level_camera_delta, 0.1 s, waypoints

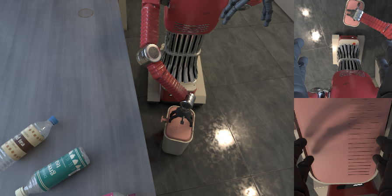R 255 1160 614, 0 100 0, -98 0 21, 118, tips 19 -69 147, 18 65 148, -18 64 148, -18 -65 148. L 367 434 646, 0 100 0, -100 0 3, 126, tips 18 74 147, 18 -74 147, -18 -74 147, -18 74 147. Camera 1479, 3 83 56, 100 -3 0

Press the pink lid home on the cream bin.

R500500500500500500489t500500499i500504498m500504498r500496498 L500500500
